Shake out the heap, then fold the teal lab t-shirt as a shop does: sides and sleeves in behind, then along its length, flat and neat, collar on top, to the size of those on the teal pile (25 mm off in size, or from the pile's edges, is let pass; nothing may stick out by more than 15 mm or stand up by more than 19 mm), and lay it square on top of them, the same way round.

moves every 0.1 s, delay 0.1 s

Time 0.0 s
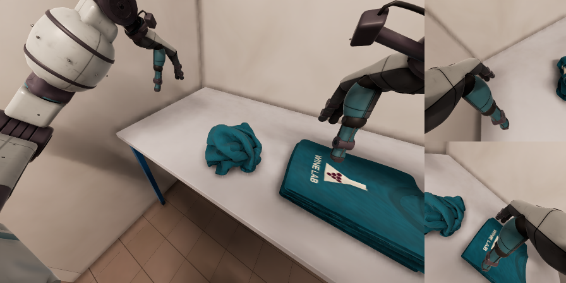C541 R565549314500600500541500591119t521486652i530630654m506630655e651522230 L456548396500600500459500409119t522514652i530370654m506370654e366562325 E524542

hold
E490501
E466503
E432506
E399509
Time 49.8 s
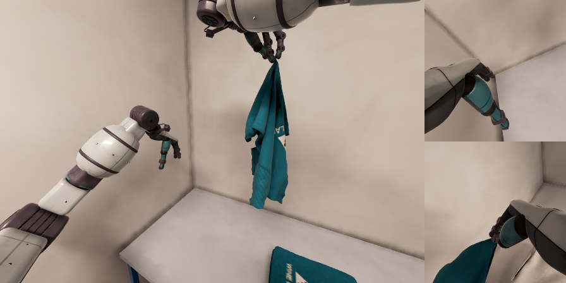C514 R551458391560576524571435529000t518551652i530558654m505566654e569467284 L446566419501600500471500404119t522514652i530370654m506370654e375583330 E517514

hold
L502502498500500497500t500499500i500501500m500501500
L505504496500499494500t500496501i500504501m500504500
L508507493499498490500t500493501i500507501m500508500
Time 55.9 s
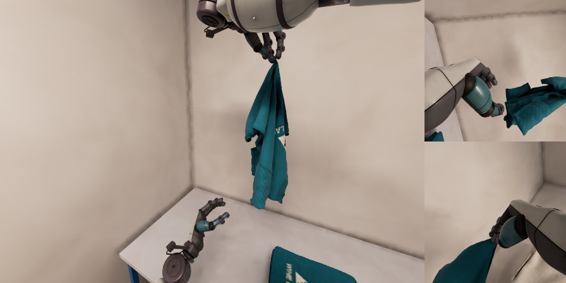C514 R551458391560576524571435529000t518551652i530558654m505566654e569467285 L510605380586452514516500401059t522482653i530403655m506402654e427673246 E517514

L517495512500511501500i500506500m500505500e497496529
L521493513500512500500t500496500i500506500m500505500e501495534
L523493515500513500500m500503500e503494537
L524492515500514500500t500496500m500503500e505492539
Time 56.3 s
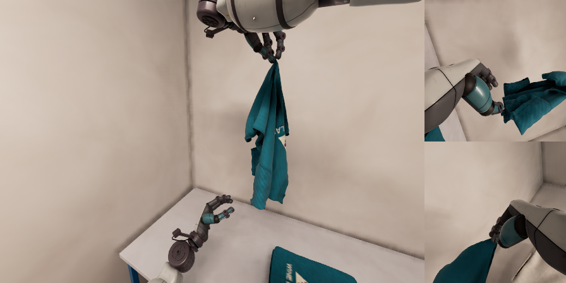C514 R551458391560576524571435529000t518551652i530558654m505566654e569467284 L518602383588452500500500400046t522476653i530410655m506410654e425671258 E517514

L523492515500514501500t499500500i500501500m499500500e507491539
L521493514500513501500t500496499i500504499m500501500e507491536
L519494512500512501500t500499500i500500499
L515495510500509501500t500498500i500501500
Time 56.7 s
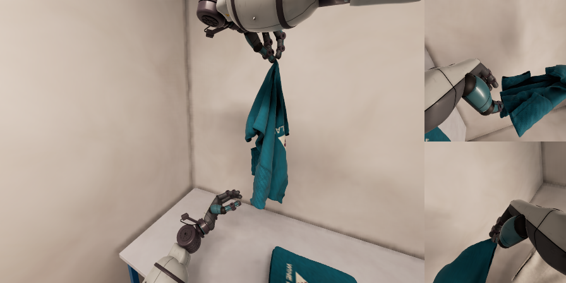C514 R551458391560576524571435529000t518551652i530558654m505566654e569467284 L527599389586452483481500402040t522473653i530414654m506411654e429668273 E517514

L511495507500506501500i500498500
L506498503500503500500
Li500499500
hold
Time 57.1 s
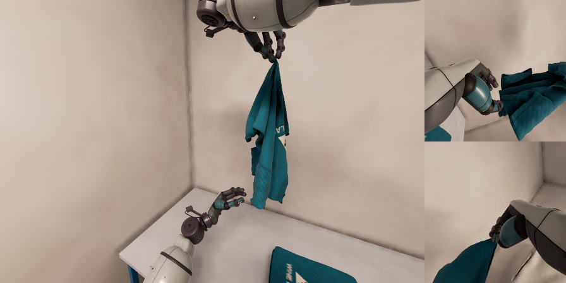C514 R551458391560576524571435529000t518551652i530558654m505566654e569467284 L531598391584452476473501404040t522472653i530412654m506412654e431665281 E517514

hold
hold
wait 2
L500499500
hold
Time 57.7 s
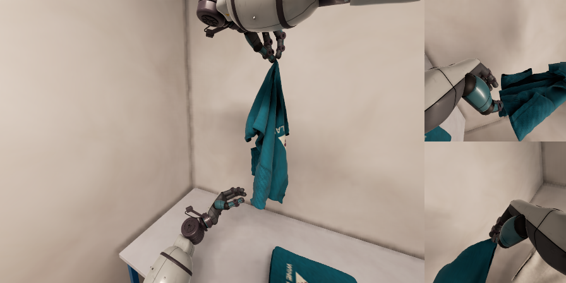C514 R551458391560576524571435529000t518551652i530558654m505566654e569467284 L531598391585452476473500404040t522472653i530412654m506412654e431665281 E517514

hold
hold
hold
hold
L504498499
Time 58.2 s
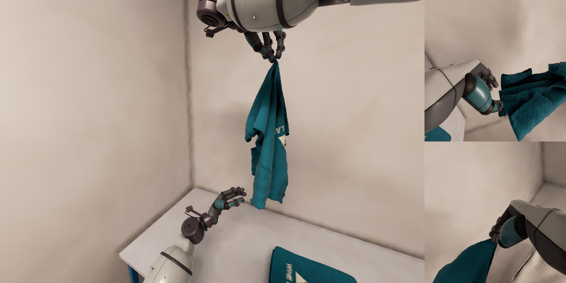C514 R551458391560576524571435529000t518551652i530558654m505566654e569467284 L531597391585452476473500404040t522472653i530412654m506412654e431665281 E517514

L508496499500501500500
L513493498499502500500
L516491497499502500500
L519489496500502500500
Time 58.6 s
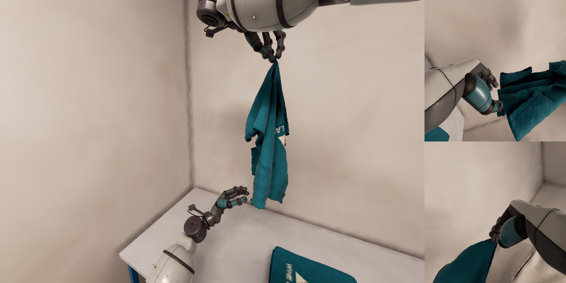C514 R551458391560576524571435529000t518551652i530558654m505566654e569467284 L534595390584452475472500404040t522472653i530412654m506412654e432665282 E517514

L522488495500502500500
L522486495500502500500
L522487494
L520489494
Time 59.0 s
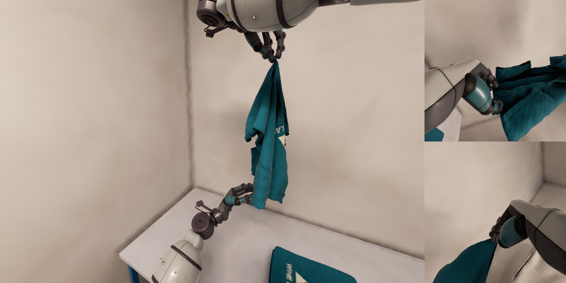C514 R551458391560576524571435529000t518551652i530558654m505566654e569467284 L543590388583452473469500405040t522472653i530412654m506412654e435663286 E517514

L518490494
L514492495
L510494497
hold
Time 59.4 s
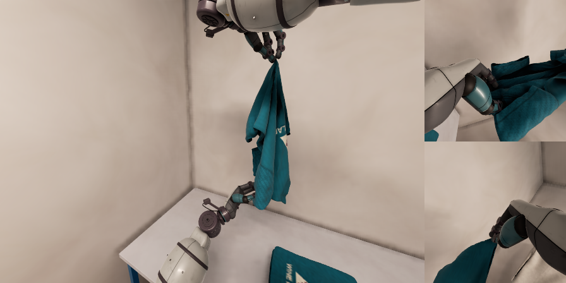C514 R551458391560576524571435529000t518551652i530558654m505566654e569467284 L550587386583452473469500405040t522472653i530412654m506412654e437662289 E517514

hold
L500500500
hold
hold
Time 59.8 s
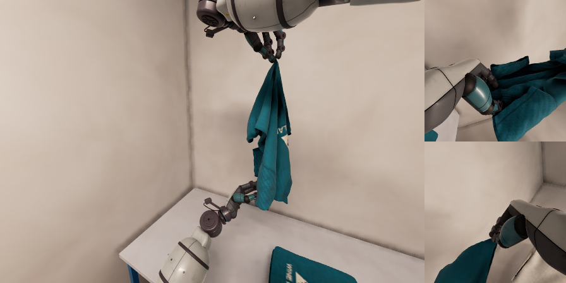C514 R551458391560576524571435529000t518551652i530558654m505566654e569467284 L551586386583452473469500405040t522472653i530412654m506412654e437662290 E517514

hold
hold
hold
hold
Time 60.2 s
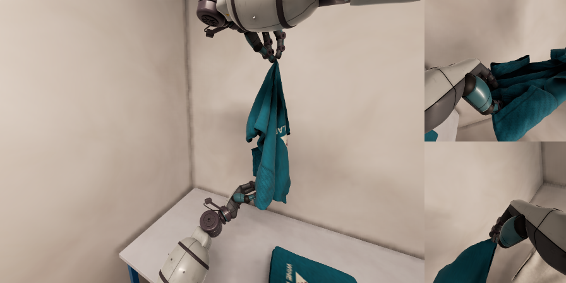C514 R551458391560576524571435529000t518551652i530558654m505566654e569467284 L551586386583452473469500405040t522472653i530412654m506412654e437662290 E517514

hold
hold
hold
hold
hold
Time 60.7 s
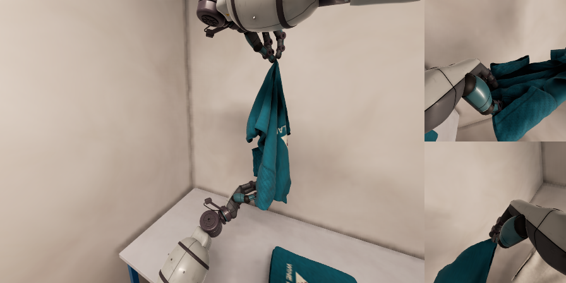C514 R551458391560576524571435529000t518551652i530558654m505566654e569467284 L551586386583452473469500405040t522472653i530412654m506412654e437662290 E517514

hold
hold
hold
hold
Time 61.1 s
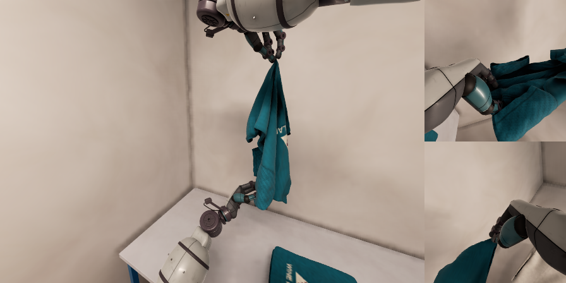C514 R551458391560576524571435529000t518551652i530558654m505566654e569467284 L551586386583452473469500405040t522472653i530412654m506412654e437662290 E517514

hold
L502498499
L505497498
L506496497
L506497498
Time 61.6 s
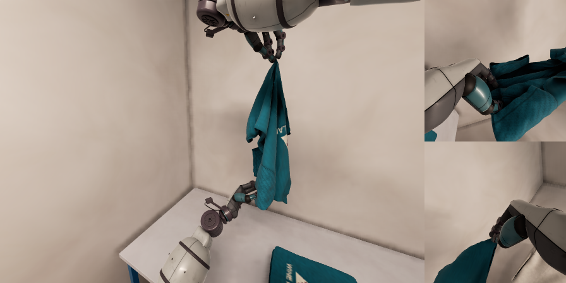C514 R551458391560576524571435529000t518551652i530558654m505566654e569467284 L552585385583452473469500405040t522472653i530412654m506412654e438662290 E517514

L504498499
hold
hold
hold
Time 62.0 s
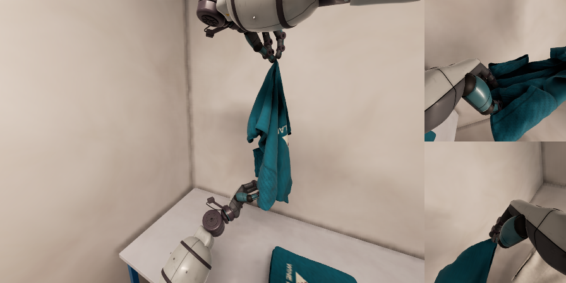C514 R551458391560576524571435529000t518551652i530558654m505566654e569467284 L553585385583452473469500405040t522472653i530412654m506412654e438661291 E517514

hold
hold
Lt500499500i500501500m500501500
Lt500495500i500504500m500504500
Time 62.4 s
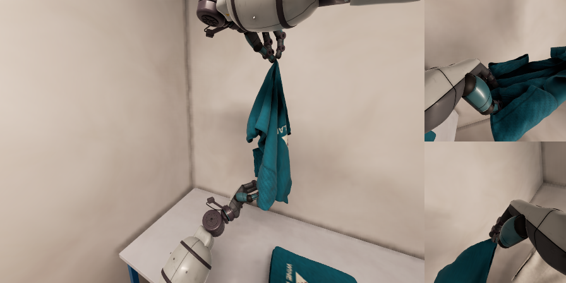C514 R551458391560576524571435529000t518551652i530558654m505566654e569467284 L553585385583452473469500405040t522472653i530412654m506412654e438661291 E517514

hold
Li500504500m500504500
Lt500496500i500504500m500504500
Li500504500m500504500
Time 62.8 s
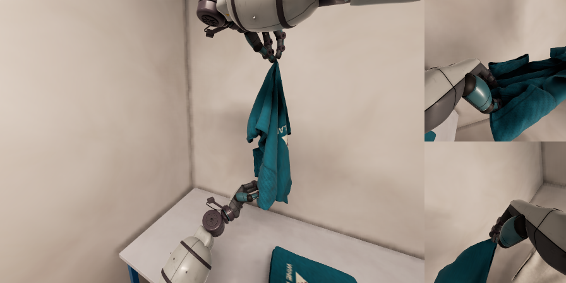C514 R551458391560576524571435529000t518551652i530558654m505566654e569467284 L553585385583452473469500405031t522468653i530416654m506416654e438661291 E517514

Lt500496500i500504500m500504500
Lt500496500i500504500m500504500
Li500504500m500504500
Lt499496500i500504500m500504500
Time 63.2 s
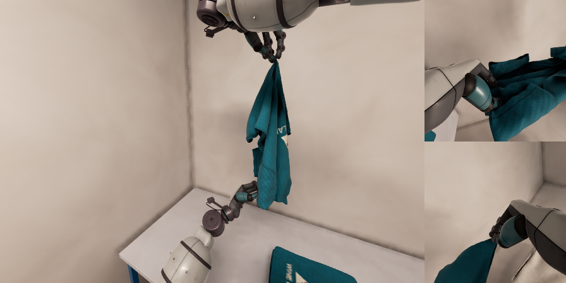C514 R551458391560576524571435529000t518551652i530558654m505566654e569467284 L553585385583452473469500405021t522463653i530421654m506421654e438661291 E517514

Lt499496500i500505500m500504500
Lt500496500i500505500m500504500
Lt500496500i500505500m500505500
Lt500496500i500505500m500505500
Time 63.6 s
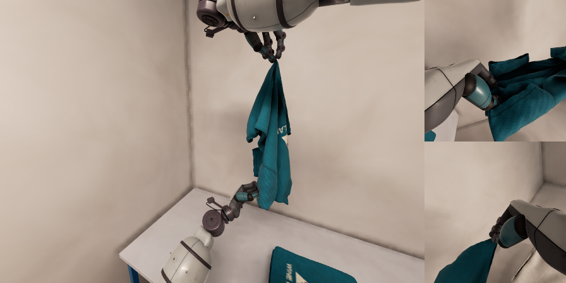C514 R551458391560576524571435529000t518551652i530558654m505566654e569467284 L553585385583452473469500405012t521459653i530427655m506426654e438661291 E517514

Lt500496500i500505500m500505500
Lt500496500i500505500m500505500
Lt500495500i500505500m500505500
Lt500495500i500506500m500505500
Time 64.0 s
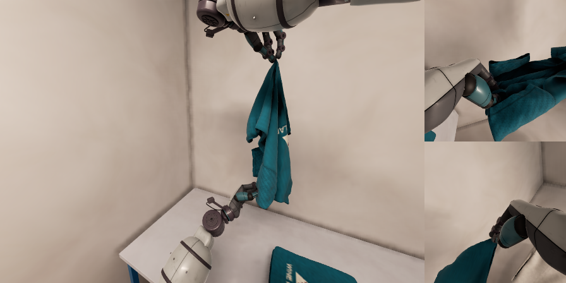C514 R551458391560576524571435529000t518551652i530558654m505566654e569467284 L553585385583452473469500405003t521455654i530432655m506432655e438661291 E517514

Lt500494499i500507499m500506499
Lt500497499m500506499
Lt501483495i500512496m500505498
Lt503470489i499520492m501509495
Lt505459483i498526488m501512493
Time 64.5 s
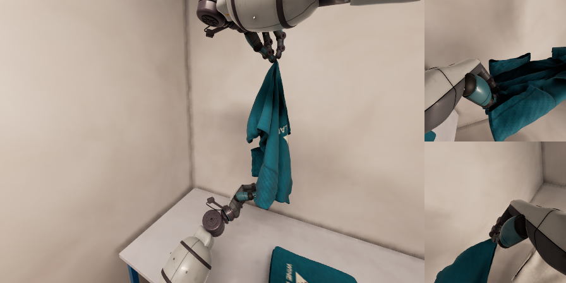C514 R551458391560576524571435529000t518551652i530558654m505566654e569467284 L553585385583452473469500405000t521456654i530435656m506436655e438661291 E517514

Lt504460482
hold
Li497527487
hold
hold
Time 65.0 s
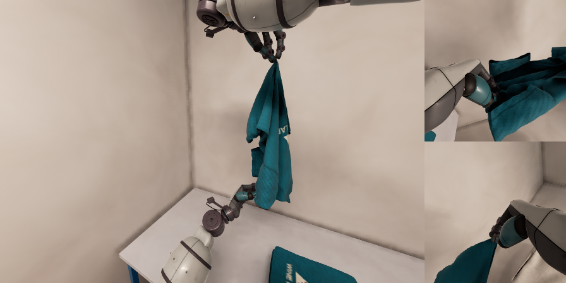C514 R551458391560576524571435529000t518551652i530558654m505566654e569467284 L553585385583452473469500405000t522454654i531435656m506437654e438661291 E517514

hold
hold
hold
hold
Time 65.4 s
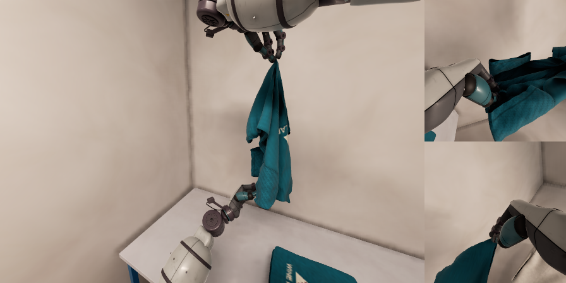C514 R551458391560576524571435529000t518551652i530558654m505566654e569467284 L553585385583452473469500405000t522454654i531435656m506437654e438661291 E517514

hold
hold
R502502499500499500500 L494495502500499502500
R504506497500497500500 L488489505500498504500
R506509495500495501500 L481482509501496506500e455479525
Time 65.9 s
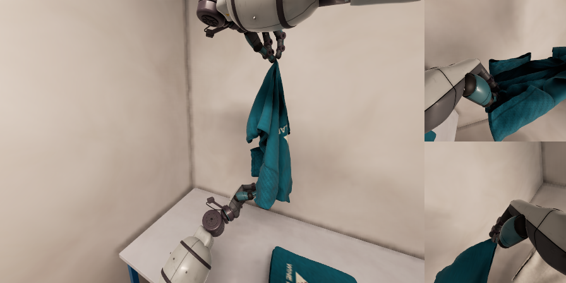C514 R551458391560576524570435529000t518551652i530558654m505566654e569467284 L553584385584453473469499405000t522454654i531435656m506437654e437661292 E517514

R508512494500493501500 L477479511501494508500e446471530
R511514494500492500500 L471473513502493510500e447468529
R512516493500491500500 L468471514502492511500e463476519
R512516493500490501500e533500483 L468470515501492511500e480485512
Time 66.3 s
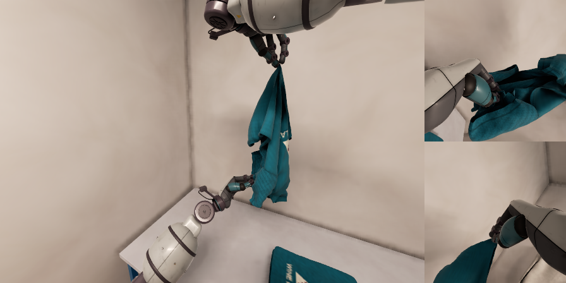C514 R554463389557576530567435535000t518551652i530558654m505566654e581468281 L544576390590462479477498403000t522454654i531435656m506437654e417651303 E517514

R513516492499490501500e530497479 L468470515501492510500
R513516492499491501500e528499481 L468470514501492511500
R512517492500491500500 L468470515502491511500
R511516493500490500500 L468469516502491511500
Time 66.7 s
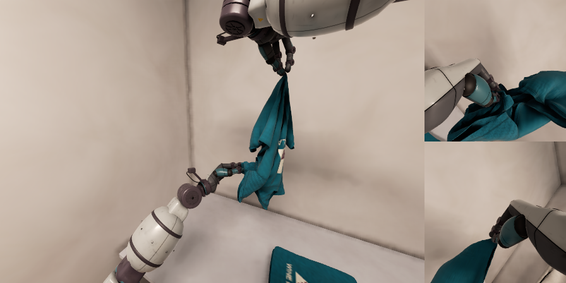C514 R559470387553576537562435545000t518551652i530558654m505566654e593468274 L530564396597477489488497401000t522454654i531435656m506437654e410645308 E517514

R512517494500490501500 L468470516501492510500
R513517494499491501500 L468470516501492510500
R512516493499491501500 L470469514501492511500
R511516493500490501500 L474465512500491511500
